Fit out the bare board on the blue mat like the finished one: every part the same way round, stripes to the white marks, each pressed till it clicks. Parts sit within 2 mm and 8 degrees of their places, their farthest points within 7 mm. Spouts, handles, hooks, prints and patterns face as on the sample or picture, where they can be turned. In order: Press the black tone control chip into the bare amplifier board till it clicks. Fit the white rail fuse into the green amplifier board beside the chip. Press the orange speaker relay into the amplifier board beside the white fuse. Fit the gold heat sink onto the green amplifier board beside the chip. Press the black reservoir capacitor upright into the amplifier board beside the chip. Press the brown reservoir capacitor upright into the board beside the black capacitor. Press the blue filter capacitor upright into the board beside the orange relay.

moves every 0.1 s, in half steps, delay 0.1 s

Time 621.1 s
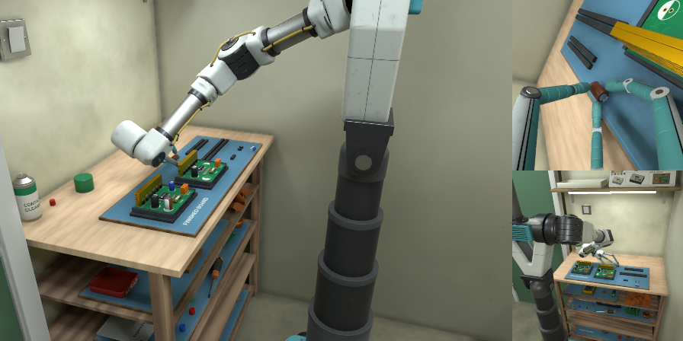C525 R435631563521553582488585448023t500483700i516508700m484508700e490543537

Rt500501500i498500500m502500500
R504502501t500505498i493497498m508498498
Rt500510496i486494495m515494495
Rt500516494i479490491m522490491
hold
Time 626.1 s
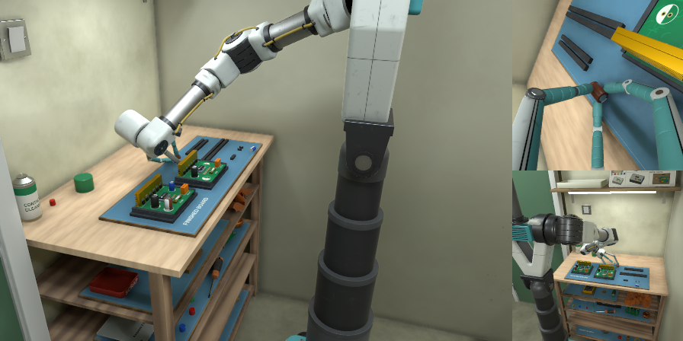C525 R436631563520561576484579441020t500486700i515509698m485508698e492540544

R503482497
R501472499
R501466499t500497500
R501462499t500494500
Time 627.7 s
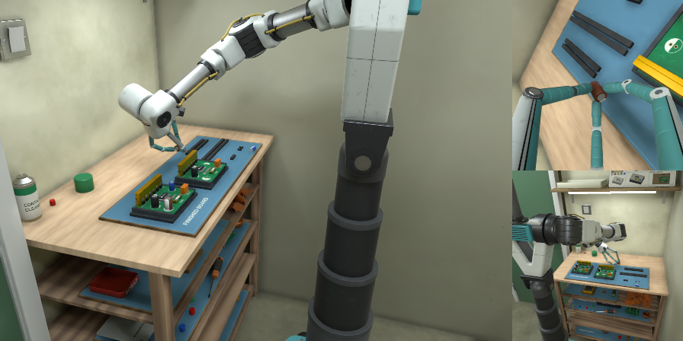C525 R440621565521577561491563423020t500484699i515507698m485507698e502528564

R545482523425480492500
R545488523425478495500
R545490526425476497500
R545494526425476500500
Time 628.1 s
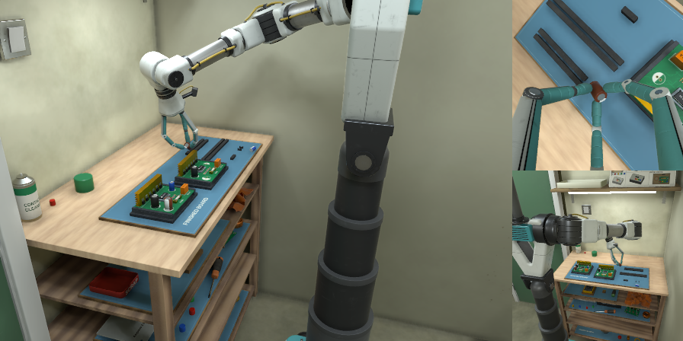C525 R447620567520593529503529404020t500484699i515507698m485507698e514523576

R546494528425476503500
R545496526425476509500
R545498526426476510500
R542506523432478513500e537510512
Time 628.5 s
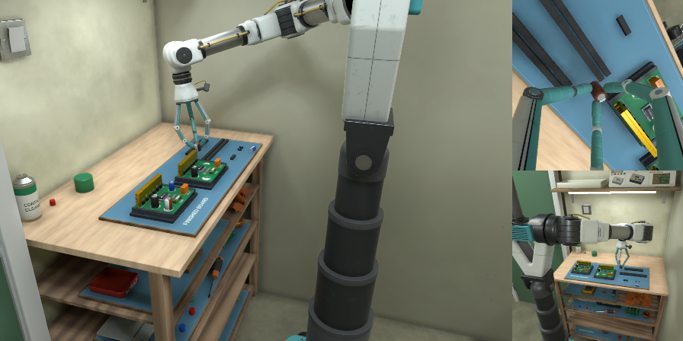C525 R454620569518598489517485403020t500484699i515507698m485507698e529521585

R536512520440482513500e514514503
R524518510460488511500e500516497
R513518504480494505500e493518493
R506512497
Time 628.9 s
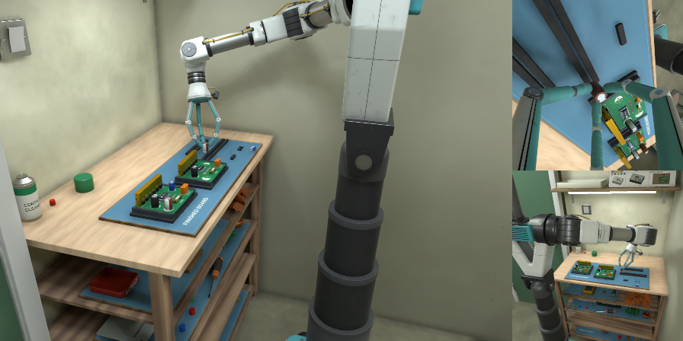C525 R460621572515589456529454416020t500484699i515507698m485507698e534523587

hold
hold
hold
hold
R500502497501496499500
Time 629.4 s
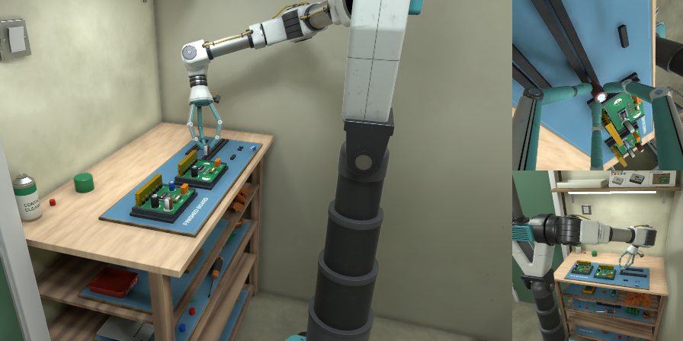C525 R461623571515587454530452418020t500484699i515507698m485507698e534524586

R500504497504494499500
R500506497
R503504497
R503506497
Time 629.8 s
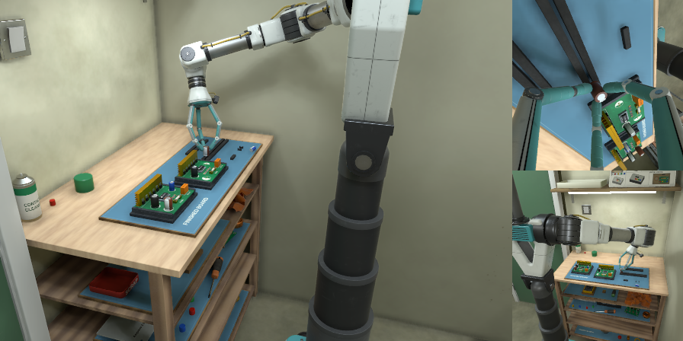C525 R461625571517588456532453418020t500484699i515507698m485507698e533525586

R503506497
R501506499
R501504499
hold
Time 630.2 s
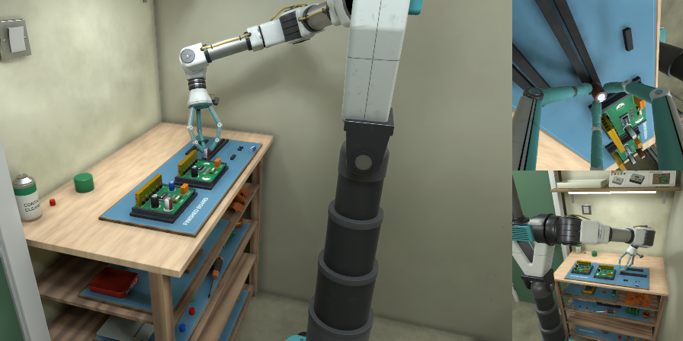C525 R461626572517588456532453418020t500484699i515507698m485507698e532525585

R501500496
hold
hold
hold
Ri496499499m503499499
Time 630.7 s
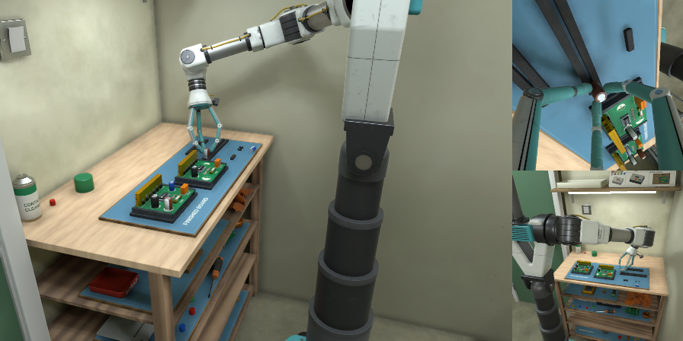C525 R461626571517588456532453418020t500484699i515507698m486507698e532526585

R501494499i500500501m500500501
Rt500499500i501501500m499501500
Rt500498500i501501500m499501500
R503494497t500497500i502501499m498501499
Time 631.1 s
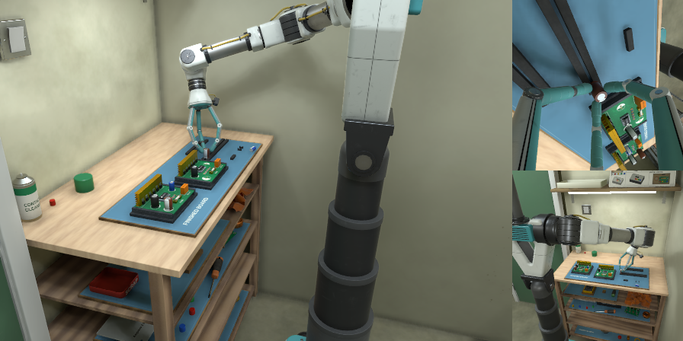C525 R461626572517588456532453418022t500484699i516508698m484507699e532526585

R503492497t500497500i502501500m498501500
R501488496t500496500i502501500m498501500
R501482496i501501501m499502501
R501474496i501501501m499502501
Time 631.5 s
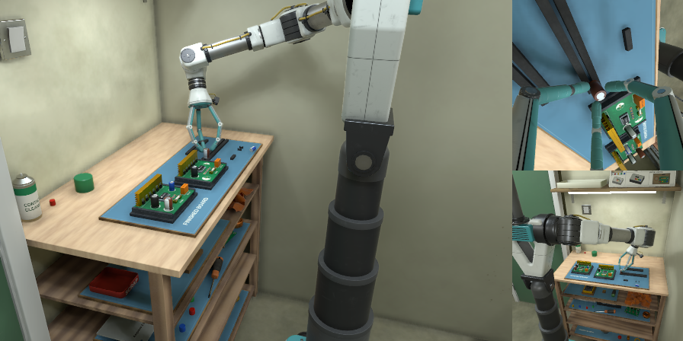C525 R461625571517588456532453418028t500479699i518509698m482509698e533525586

R503468497i501501501m499502501
hold
R501484499
Ri500501500
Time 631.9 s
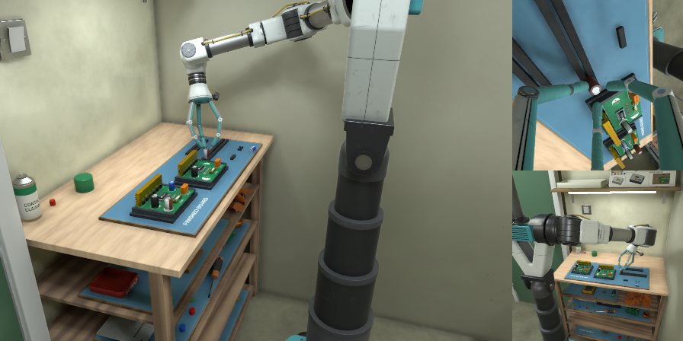C525 R461621572517588456532453418030t500478699i519510699m481510699e534524587

R500496497
hold
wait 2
R503492494514502503500
R504488490527506507500
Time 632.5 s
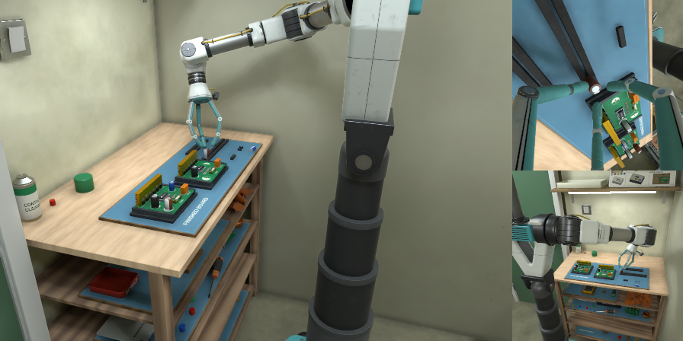C525 R461621572517588456532453418031t500478699i519511699m481510699e534523587

R507484487537508509500
R507486485539510512500
R504486485539510512500
R504488485539510512500
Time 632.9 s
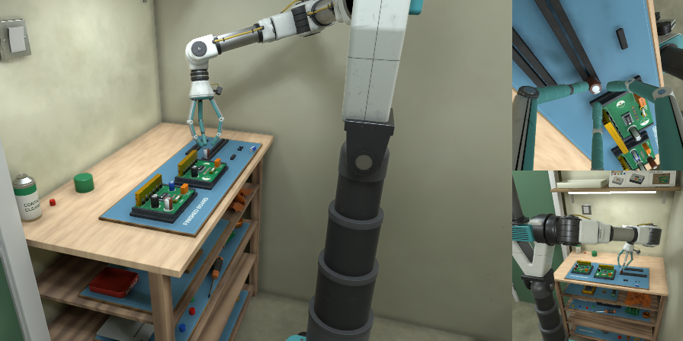C525 R461620571510596475530473409031t500478699i519511699m481510699e541520590

R504486485538510513500
R507488485537510512500e520492506
R504490487525506509500e513492504
hold
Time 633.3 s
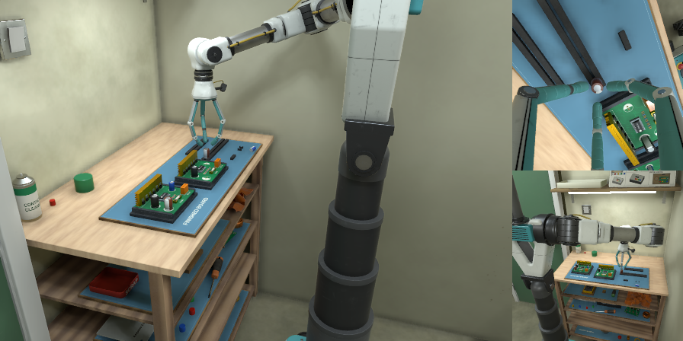C525 R461618571502600497526496403031t500478699i519511699m481510699e546518591

hold
hold
hold
R503506497
R503518497
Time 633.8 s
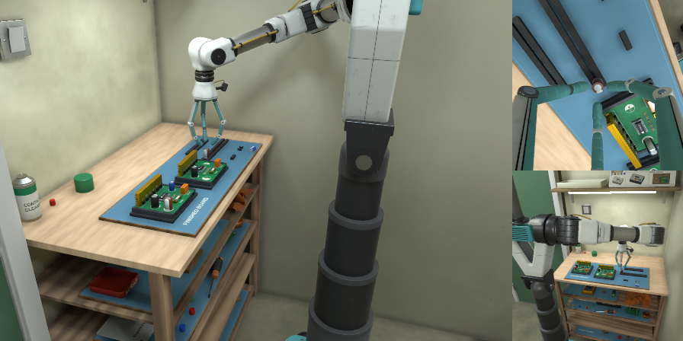C525 R461618570500600500525500403031t500478699i519511699m481510699e546518592

R503532497
R500540497
R500534497
R501524499
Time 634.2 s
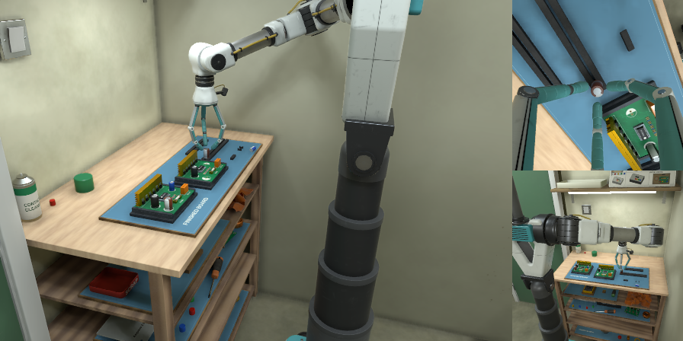C525 R461623570501600500525500403031t500478699i519511699m481510699e545520591

hold
hold
hold
hold
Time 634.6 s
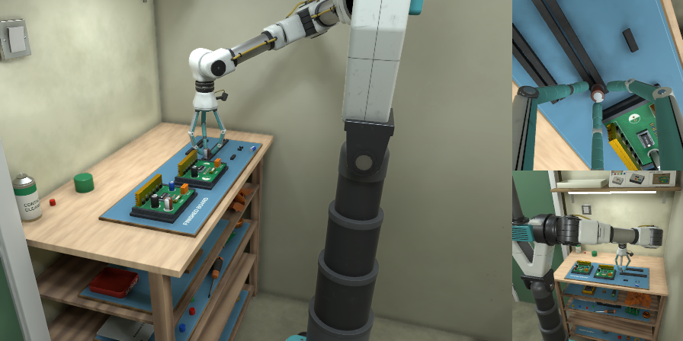C525 R461626571500600500525500403031t500478699i519511699m481510699e545521591

Rt500506500i496497500m505498500
Rt500511500i491495500m510495500
Rt500502500i498499500m502499500
Rt500507498i491495497m509495497
Rt500512495i484491493m516491493
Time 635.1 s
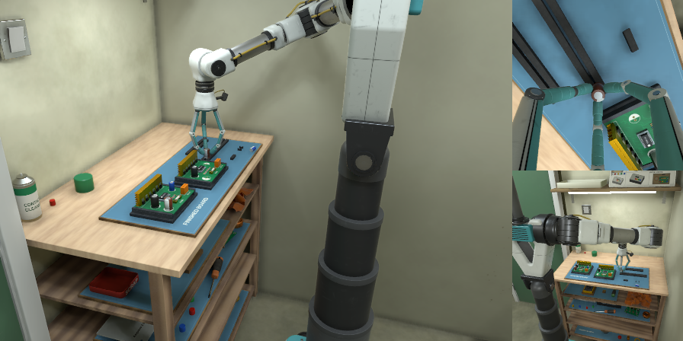C525 R461626571500600500525500403020t500484700i515508699m486508700e545521591

Rt500516494i479488492m521488491
R500494497
R501486496
R500476494
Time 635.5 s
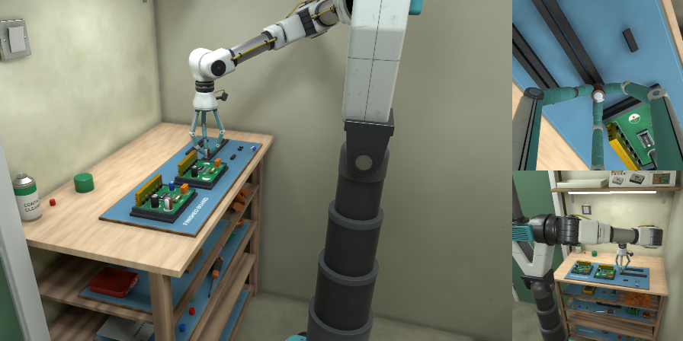C525 R461626571500600500525500403015t500487698i513507699m488507699e545521591

R501468496
R500464497
R501462499
R501468499
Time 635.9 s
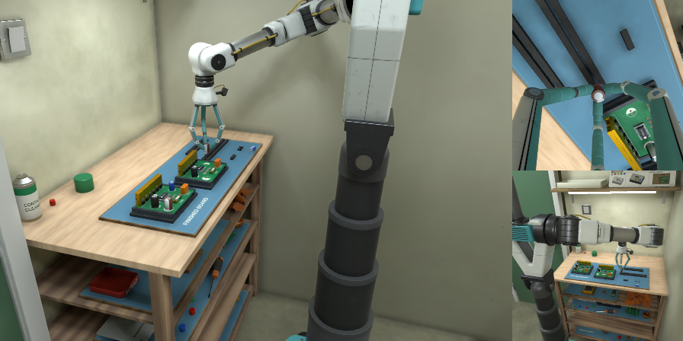C525 R461621570500600500525500403015t500487698i513507699m488507699e546519591

hold
hold
hold
hold
R503488480t500521492i470483485m530483485
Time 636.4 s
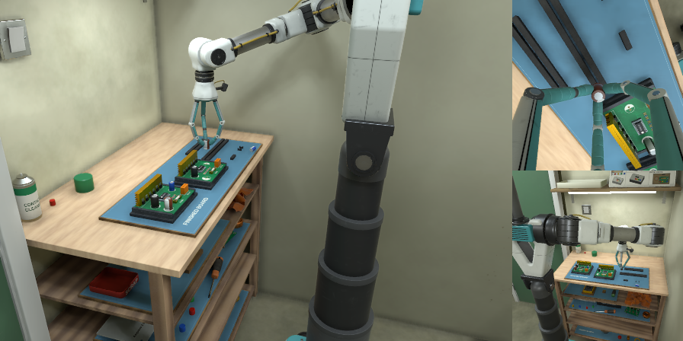C525 R461618570500600500525500403015t500487698i513507699m488507699e546518592

R505480459500498500500t500528488i462479479m538479479
R507476429500496500500i461479479m539478479
R510478404500494500500t500528488
R512484386500492497500i461478478m539478478e473506493
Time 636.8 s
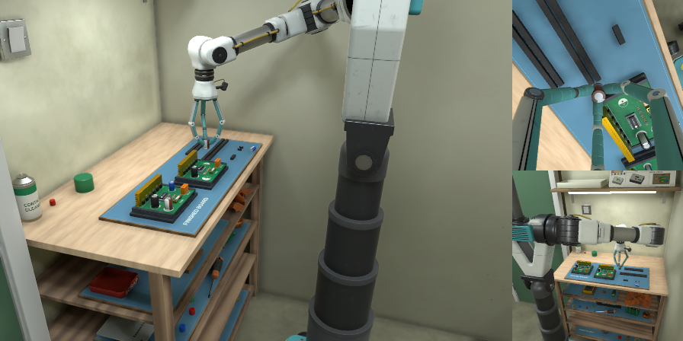C525 R462616565500600500526500404014t500488698i512508698m488507699e546518591

R512490377500492497500e463510488
R512496371499492496500e455512485
R512498371497492497500
R512500383497492497500
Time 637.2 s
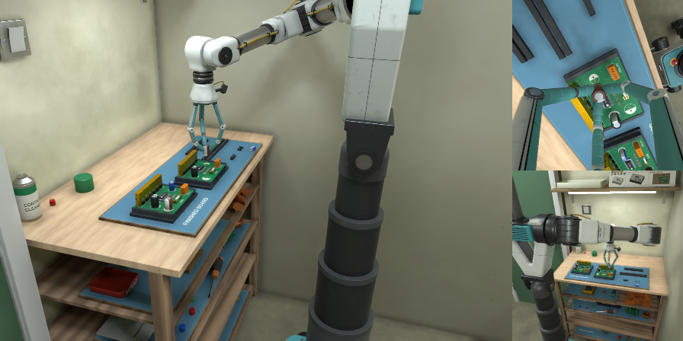C525 R464614542502600500531499405014t500488698i512507698m488507698e537521588

R512504400499494499500
R508516428
R506526455500498500500
R503530477
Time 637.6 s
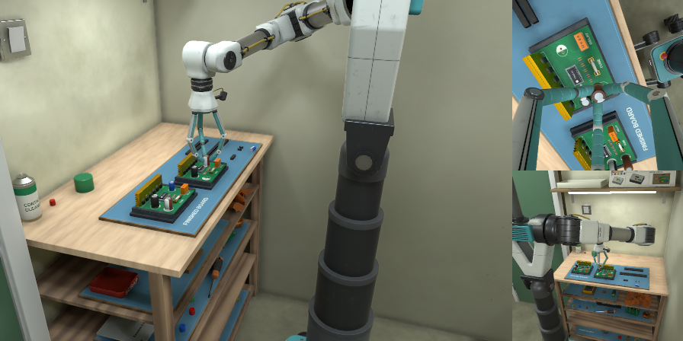C525 R466615527503600499534498406014t500488698i512507698m488507698e532524586

R502526490
R503516497
R501506499
hold
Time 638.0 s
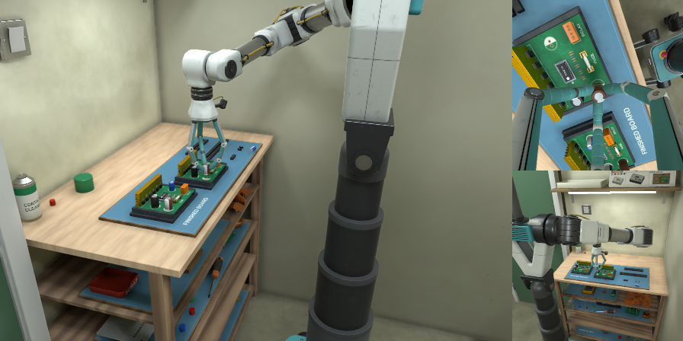C525 R466620525503600499535498406014t500488698i512507698m488507698e530527584

hold
R501498499500500503500
R503498497497500506500
R504500499497500508500
R504500499496500510500
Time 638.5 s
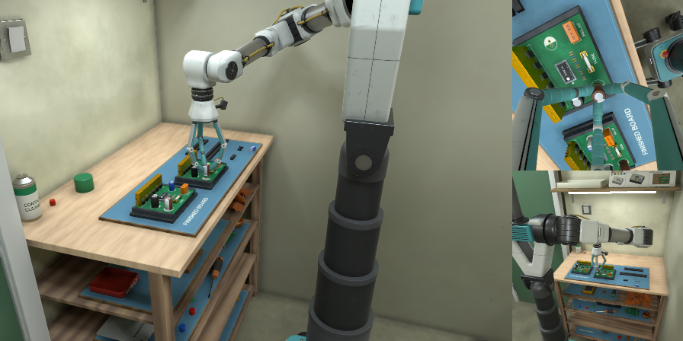C525 R466621525502600499535498406014t500488698i512507698m488507698e531527585

R504500499496500510500t500526489i460479478m540479478
R503500497496500510500
hold
R501498499499500504500
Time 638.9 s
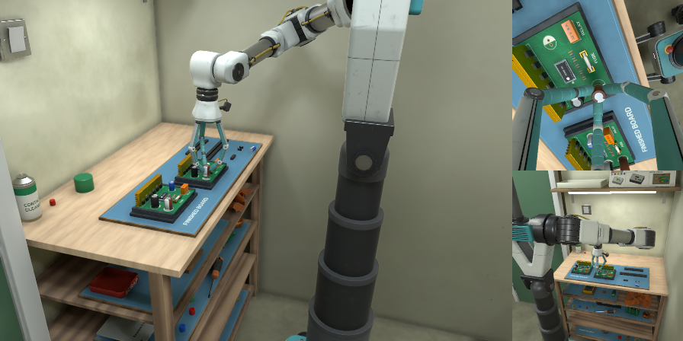C525 R466621525496600496535497406014t500488698i512508698m488507698e536527586

R501498499
hold
hold
R500498497500500497500
R500498497499500496500
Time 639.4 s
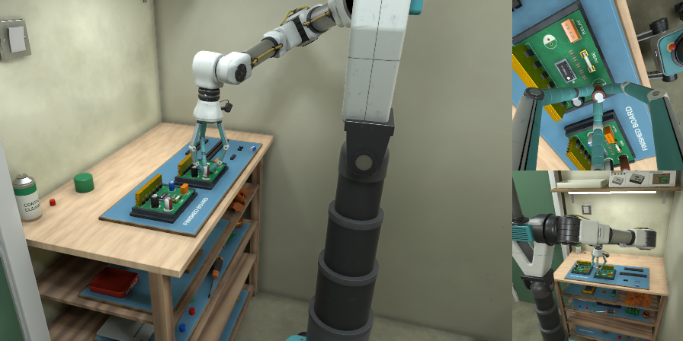C525 R466621525494600495535497406014t500488698i512508698m488507698e537527587

R500498497499502493500
R500498497497502491500
hold
hold
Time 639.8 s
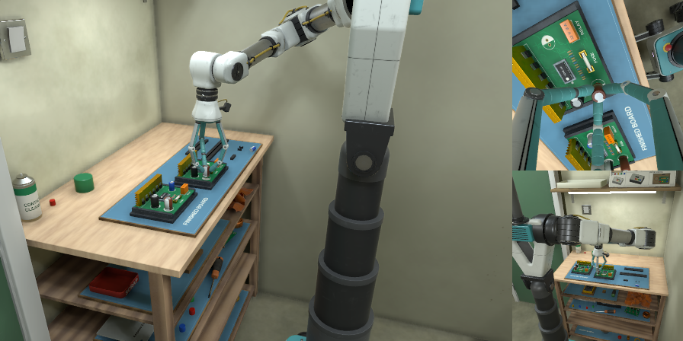C525 R466621525498600494534495406014t500488698i512508698m488507698e535527586

hold
hold
R501498499t500529487i455477473m544477473
Rt500530487i454476472m545476473
R501502499m546476472
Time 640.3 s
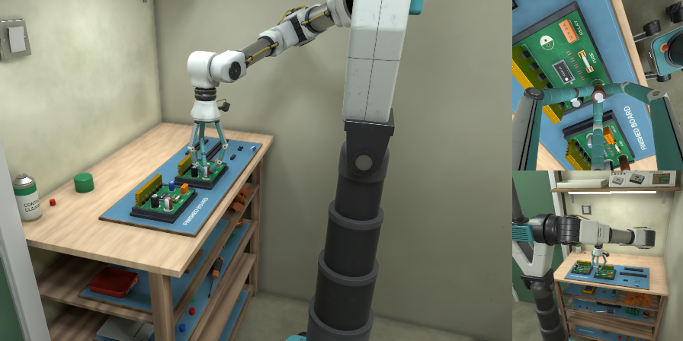C525 R466621525499600493534494406014t500488697i512508698m488507698e535527586

R501504499
R500506497
R500506497
R501506499
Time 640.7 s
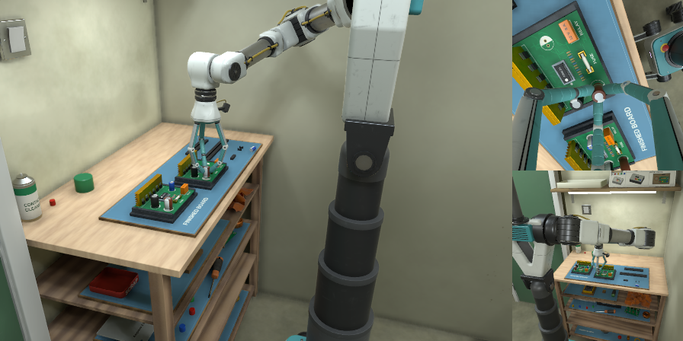C525 R466622525499600493534494406014t500488697i512508698m489507698e535527586

R503508497
R503510497
R503512497
hold
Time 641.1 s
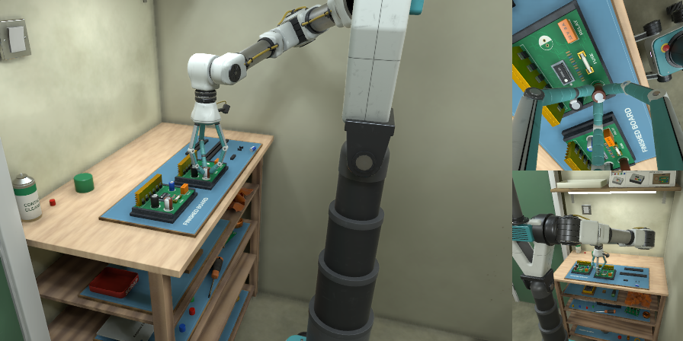C525 R466623525499600493534494406014t500488697i512508698m489507698e535527586

hold
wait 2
R503502497t500515495i475487489m525487489
R503498497t500501500i500500501m500500501
R503496497t500499500i501500500m499500500
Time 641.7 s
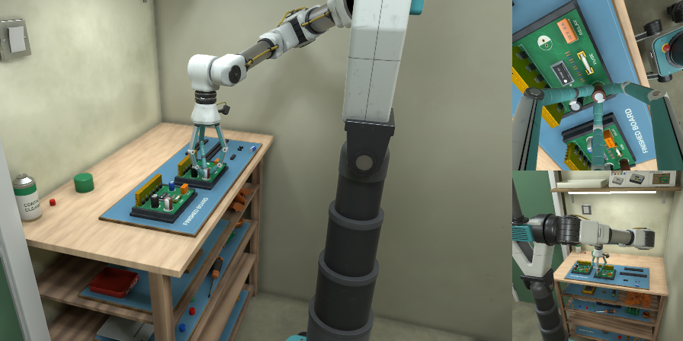C525 R466623525499600494534494406015t500488698i513508699m488508699e535528586

R504494499t500499500i501501500m499501500
Rt500498499i501501499m499501499
R503492497
R501484499
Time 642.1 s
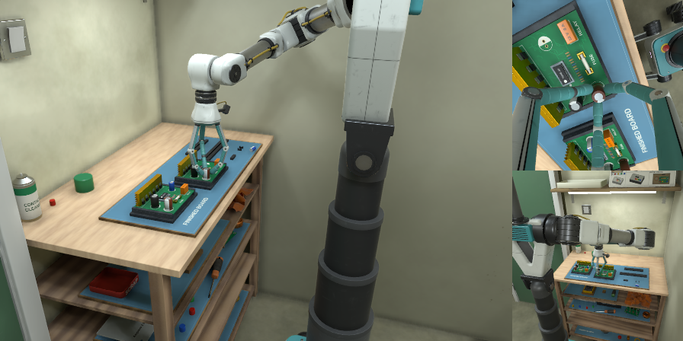C525 R466623525499600493534494406021t500485697i514509698m485509699e535527586

R500476497
R501464499
R501460496
R501468496t500498501i501500500m499500500
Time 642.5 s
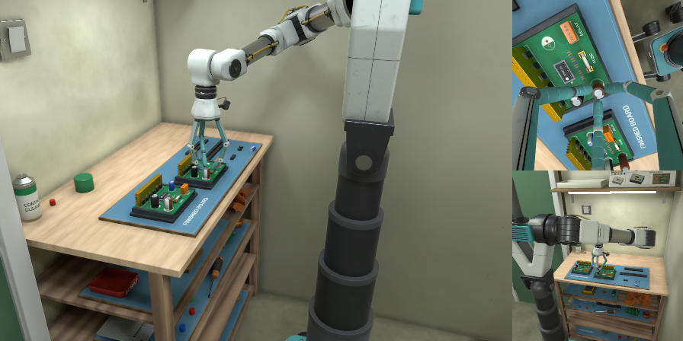C525 R466619525499600494534494406021t500485697i515510698m485509699e535526586

R503482497t500497502i502500501m498501501
Rt500496502
Ri502501501m498501501
hold
R500498497t500499500m499500500
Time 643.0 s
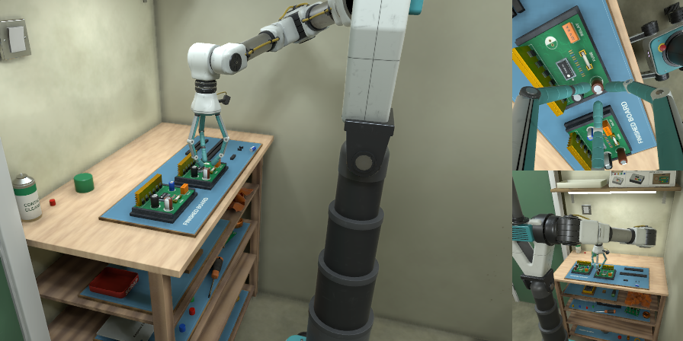C525 R466616525499600494534494406027t500480699i517510699m483510700e535525587

hold
hold
R500498497
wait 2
R506492506500514500500t500499500i501500500m499500500
R510488516499532499500
R518490530499554499500
R523496539499572496500e549486519
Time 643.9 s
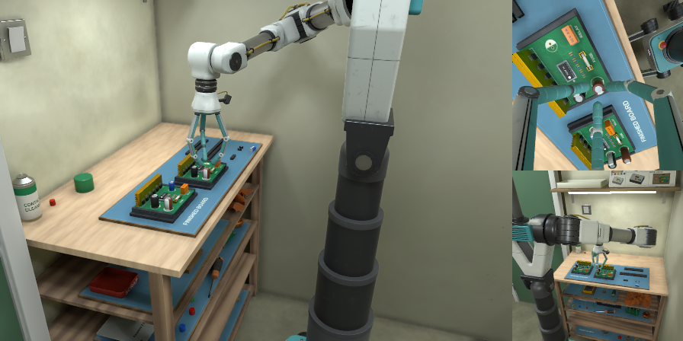C525 R467615526499600493527494404029t500479699i518510699m482510700e537524587

R528502546499582496500e555486519
R528502549497586494500e556486518
R528504549497586494500e554488515
R528502549497586494500
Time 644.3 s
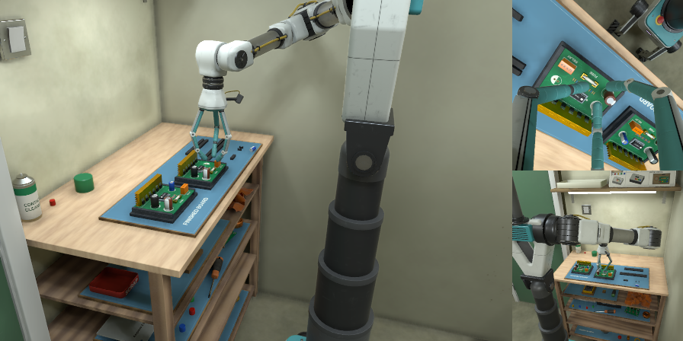C525 R470615533498600493482493402029t500479699i518510699m482510700e545523590

R526504547497586494500
R526504547497586494500
R526504547497586494500
R529504547497586494500
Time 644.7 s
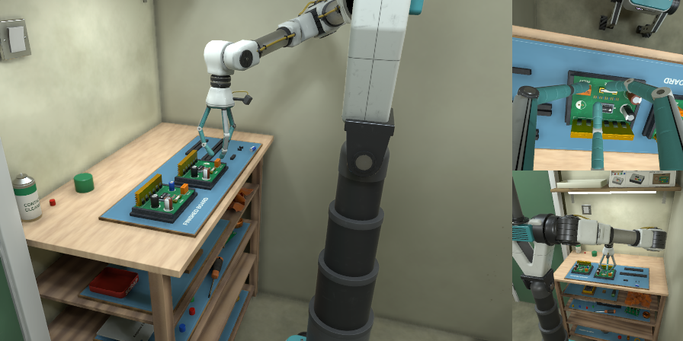C525 R475616542498600492436492424029t500479699i518510699m482510700e553521592

R529504547497586494500
R529504547497586494500
R528504549496586493500
R528504549496584493500
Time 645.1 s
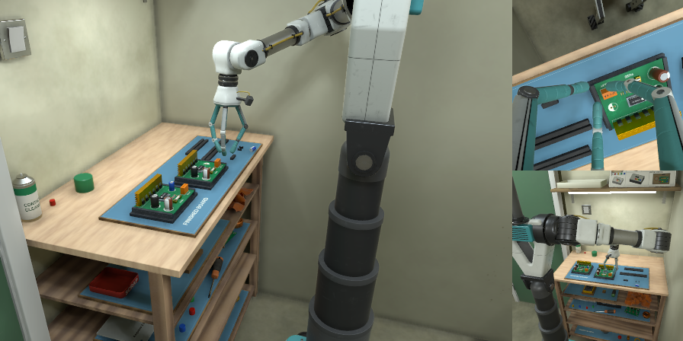C525 R479617551497600491406494466029t500479699i518510699m482510700e561519594

R526502547494584494500
R528504546496586493500
R528504546496586493500
R528504549496586493500
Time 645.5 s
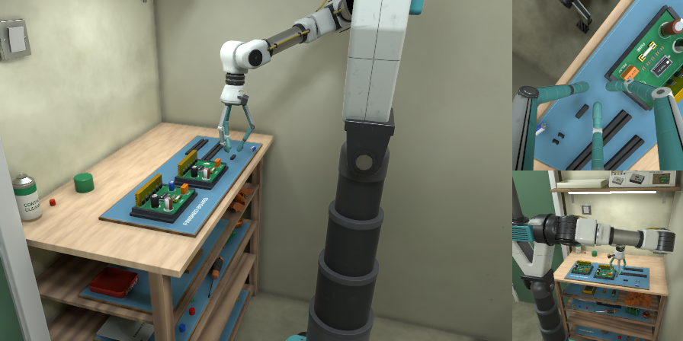C525 R484619559496599490401498516029t500479699i518510699m482510700e568516594

R528504549496586493500
R528504549496586493500
R528504546496586493500
R526502547496586493500
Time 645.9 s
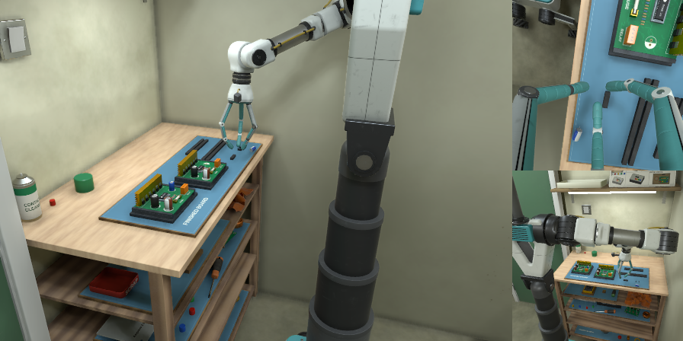C525 R488620568496599490422503563029t500479699i518510699m482510700e574513595

R526502547494586491500
R529504547494586491500
R528504549494584491500
R528504549494584491500
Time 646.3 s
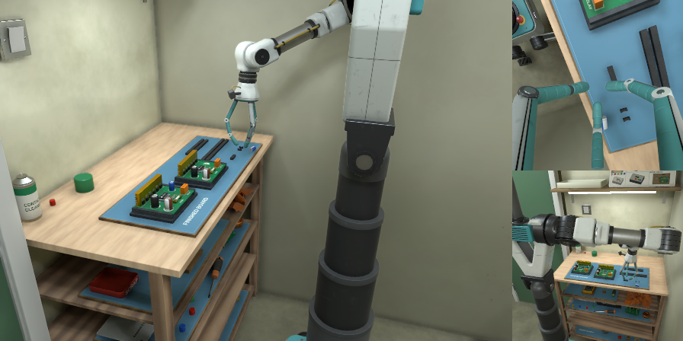C525 R492621577495599489463509593029t500479699i518510699m482510700e579510594

R526504547494584491500
R528506546494586491500
R526518544496582493500
R523528539496574493500
